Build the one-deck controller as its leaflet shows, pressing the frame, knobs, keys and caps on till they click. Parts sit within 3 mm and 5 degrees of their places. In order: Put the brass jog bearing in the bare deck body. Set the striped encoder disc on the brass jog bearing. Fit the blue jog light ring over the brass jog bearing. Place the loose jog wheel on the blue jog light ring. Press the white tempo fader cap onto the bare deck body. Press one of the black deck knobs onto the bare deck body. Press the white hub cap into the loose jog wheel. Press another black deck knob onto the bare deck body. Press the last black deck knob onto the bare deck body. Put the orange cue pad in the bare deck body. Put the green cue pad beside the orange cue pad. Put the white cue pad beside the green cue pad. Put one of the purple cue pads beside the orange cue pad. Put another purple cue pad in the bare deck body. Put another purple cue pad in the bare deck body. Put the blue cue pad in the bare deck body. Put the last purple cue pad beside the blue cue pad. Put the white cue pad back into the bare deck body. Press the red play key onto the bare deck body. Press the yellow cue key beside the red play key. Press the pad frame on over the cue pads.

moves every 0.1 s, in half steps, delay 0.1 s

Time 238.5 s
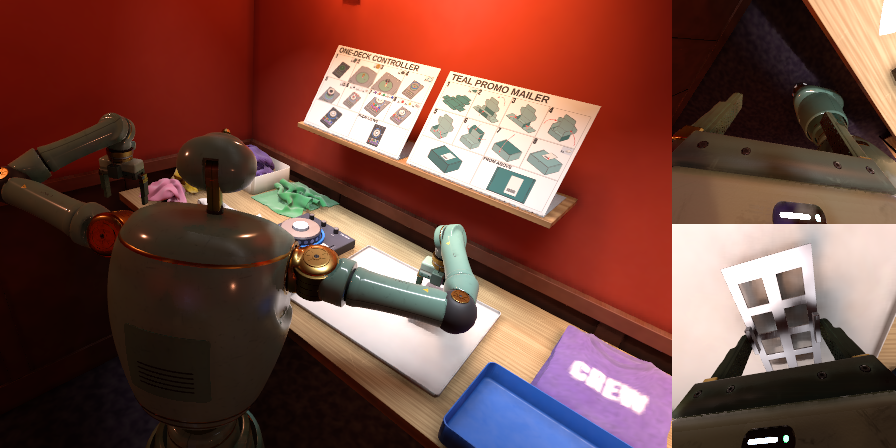C530 R590700495502600500587499451093e579649423 L357663535500600500599500483110e310634486

R397484528499460502500
R396482530501460503500
R394482529501462503500
R393482531499462502500
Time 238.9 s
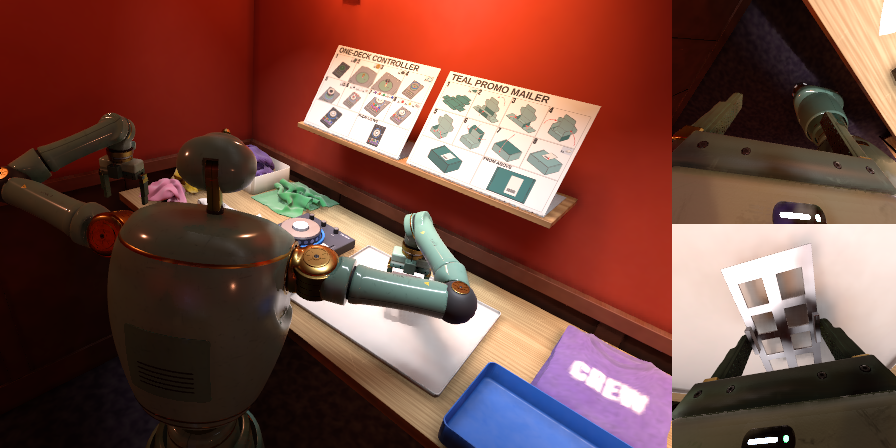C530 R569696502501600501598499478093e580648428 L357663535500600500599500483110e310634486

R393482533499460502500
R391480532499462502500
R391480532500462500500e500472588
R391480532502462501500
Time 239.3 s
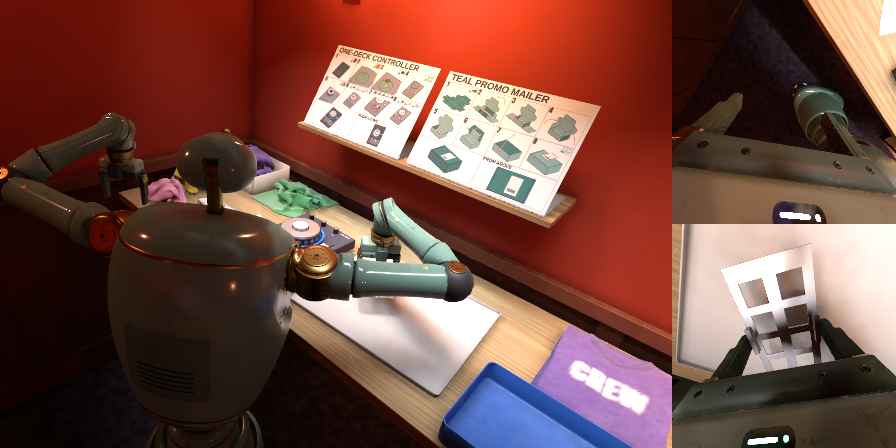C530 R546693508501600500600499506093e581644443 L357663535500600500599500483110e310634486

R391480532501464503500
R391482532499466502500
R392482535499466502500
R390480534499466502500
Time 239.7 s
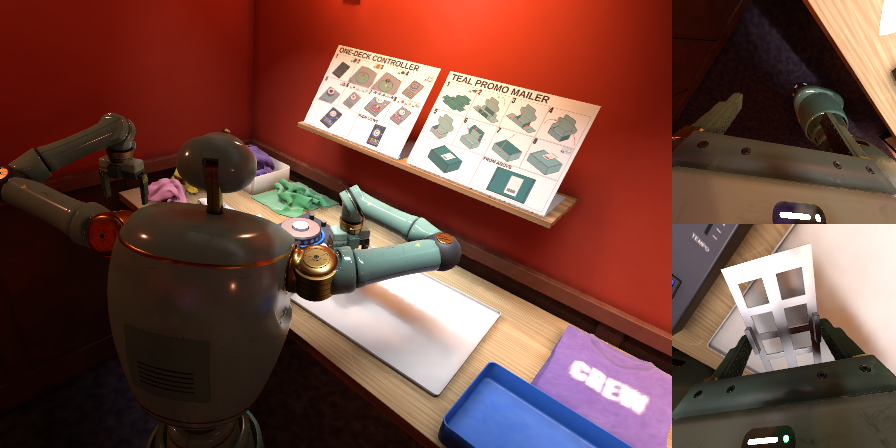C530 R523689515501600500595499532093e578638464 L357663535500600500599500483110e310634486

R391482532501468503500
R391482532501470503500e435474599
R390486534501470503500
R389492536502472501500
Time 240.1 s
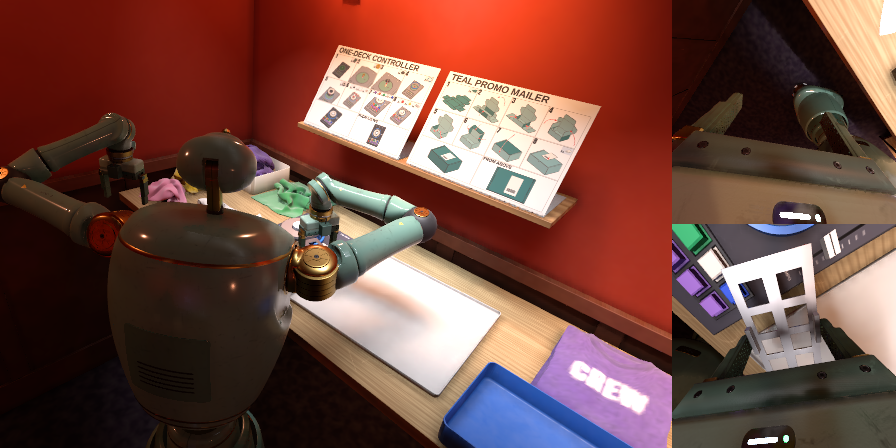C530 R500685522500600500585500553093e566633486 L357663535500600500599500483110e310634486

R388500533502474501500
R391504532499476502500
R400510530499480502500
R416516527501484503500
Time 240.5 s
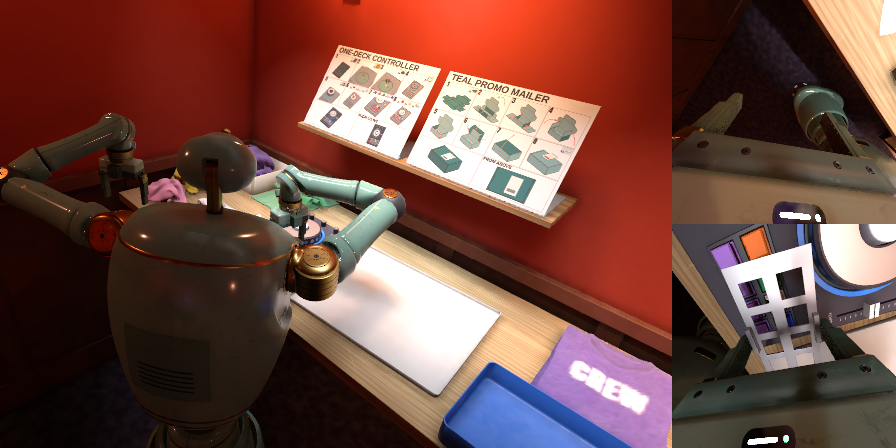C530 R477686529500600499573500568093e548631504 L357663535500600500599500483110e310634486

R443522519502488501500
R470524510502494501500
R488520504
R497514501
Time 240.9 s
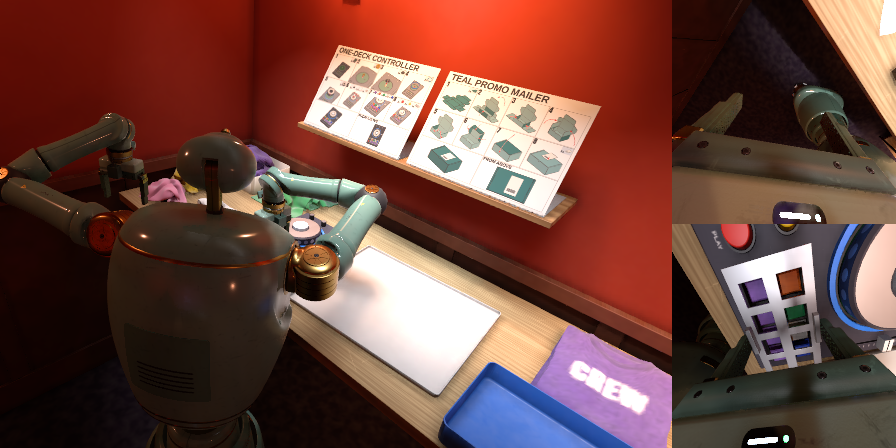C530 R467690533500600500568500573093e537633511 L357663535500600500599500483110e310634486

R500508500
R501504498
R501502498
hold
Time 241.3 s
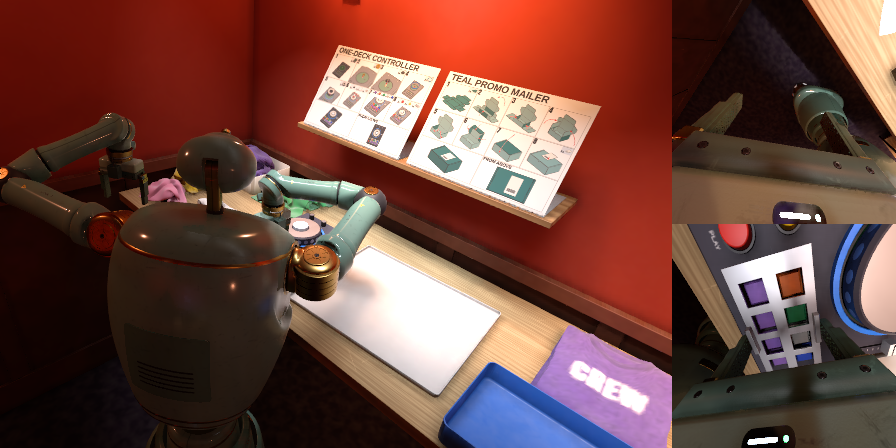C530 R467692533500600500569500573093e537634512 L357663535500600500599500483110e310634486

hold
hold
R500506500
R501514498
R499518497
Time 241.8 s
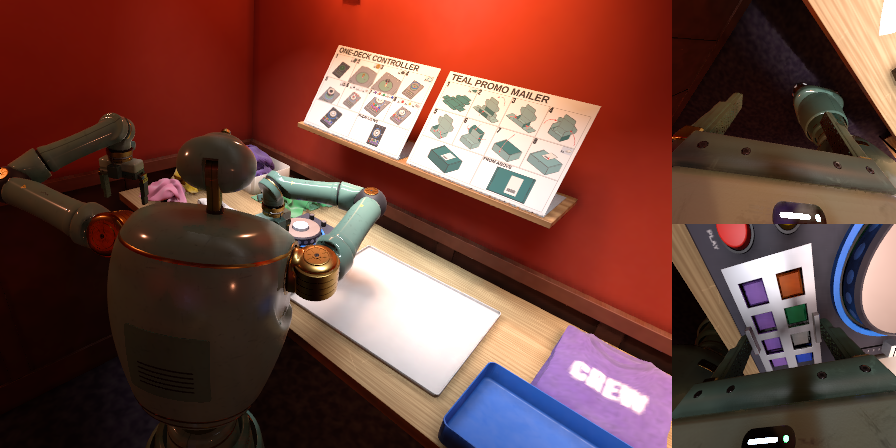C530 R467693533500600500569500573093e537635512 L357663535500600500599500483110e310634486

R499518497
R501514498
R500510500
R500506500
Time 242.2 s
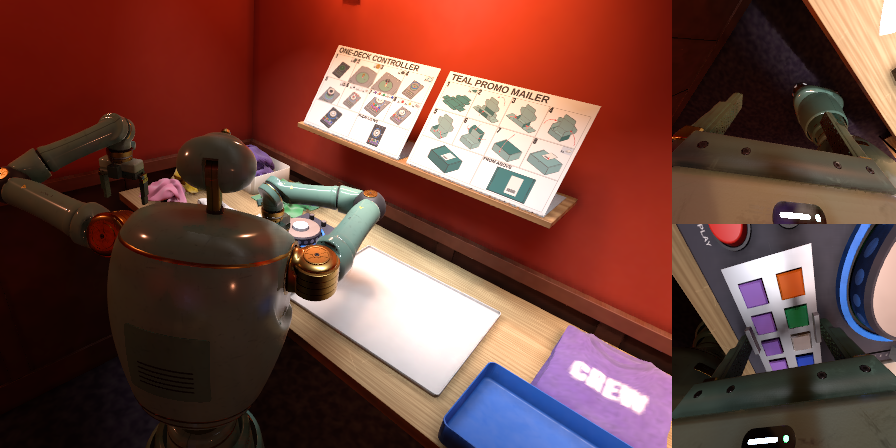C530 R467697533500600500569500573093e537637512 L357663535500600500599500483110e310634486

R500508500
R500508500
R500510500
hold
hold
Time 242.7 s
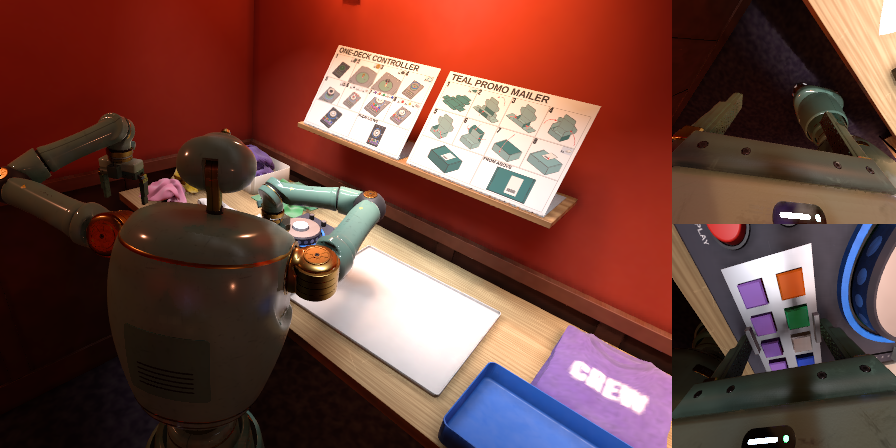C530 R467698532500600501569500573093e537638512 L357663535500600500599500483110e310634486

R500502500
R500496500
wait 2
R500496500500500500514
R500496500500500500510
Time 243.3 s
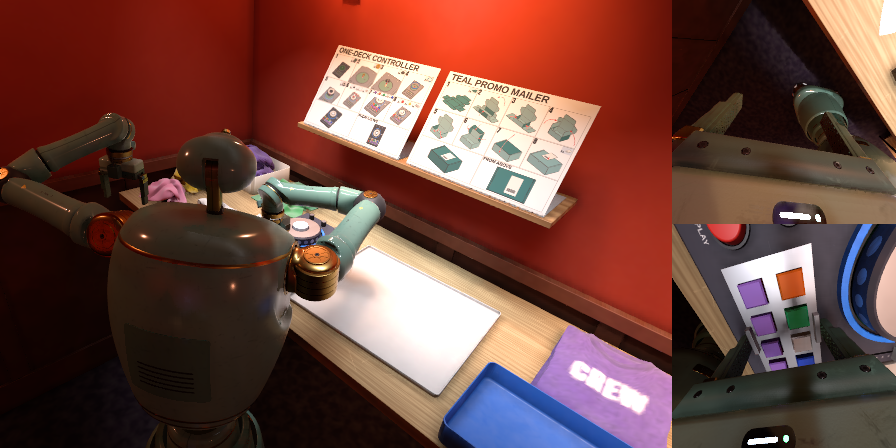C530 R467698532500600501569500573093e537638512 L357663535500600500599500483110e310634486

hold
hold
hold
hold
R500486500
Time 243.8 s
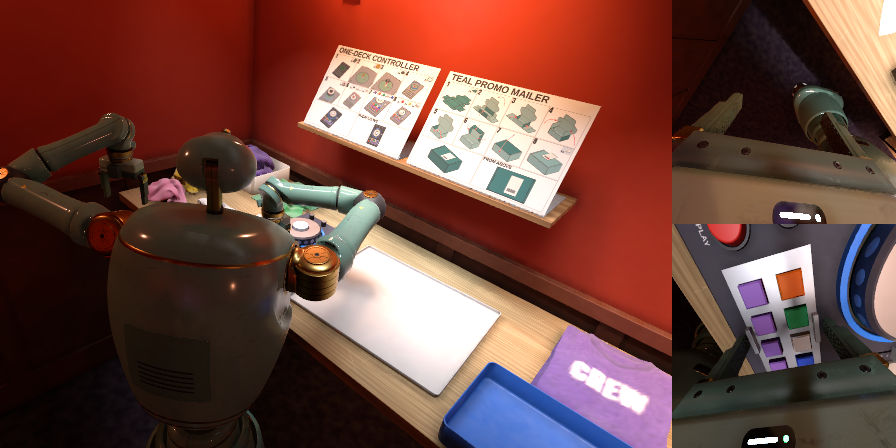C530 R467697533500600501569500573103e537637512 L357663535500600500599500483110e310634486

R500470500
R497456503
R491448505
R484436513
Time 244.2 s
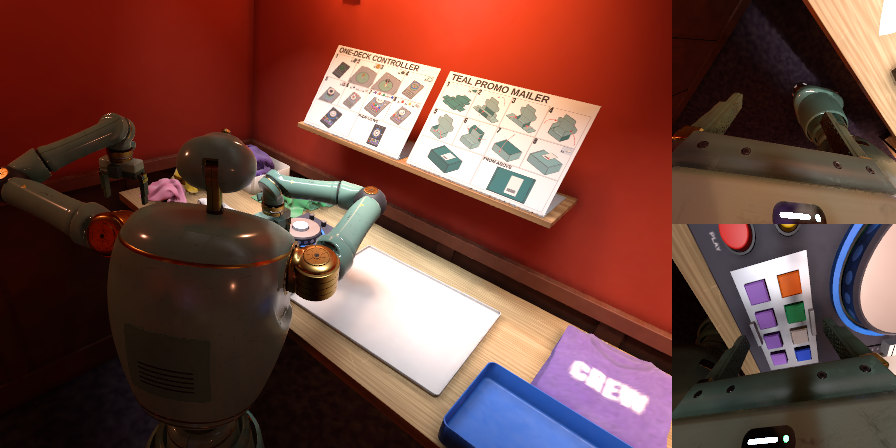C530 R466691533500600501569500573103e536634512 L357663535500600500599500483110e310634486

R477424519500500500507
R474420522
R477424521
R481436516
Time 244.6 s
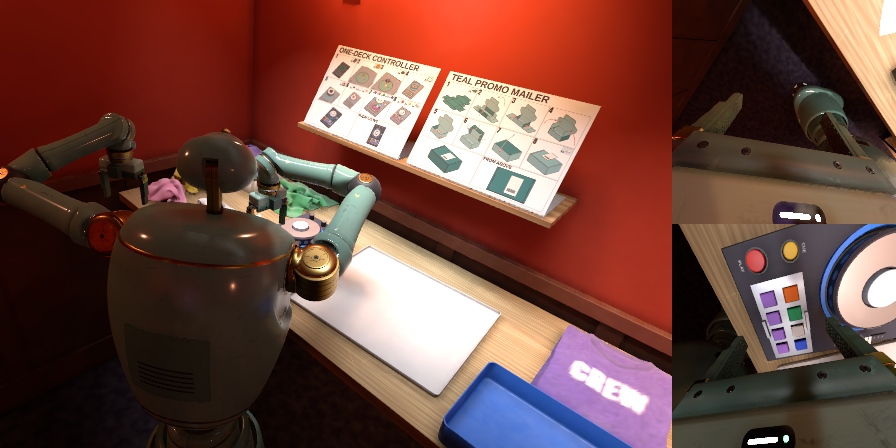C530 R462675537500600501569500573110e531625512 L357663535500600500599500483110e310634486

R484448513
R490464509
R493478506
hold
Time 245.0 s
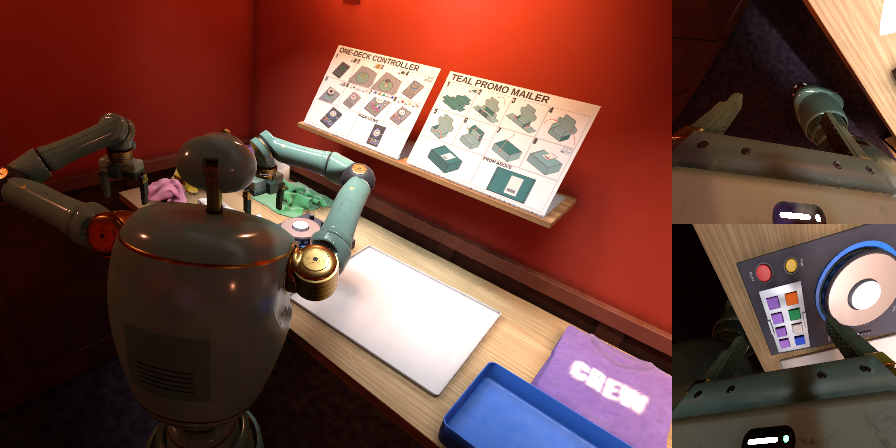C530 R459665540500600500569500573110e526618511 L357663535500600500599500483110e310634486

hold
hold
hold
hold
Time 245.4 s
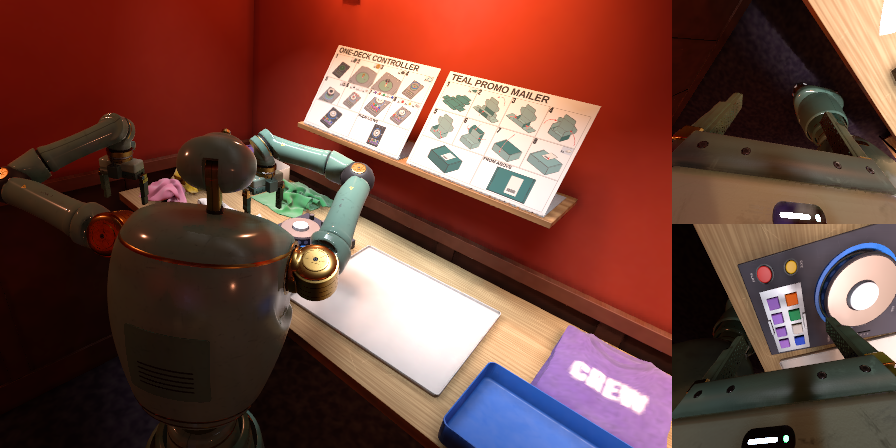C530 R459665540500600501569500573110e525617511 L357663535500600500599500483110e310634486

hold
hold
hold
hold
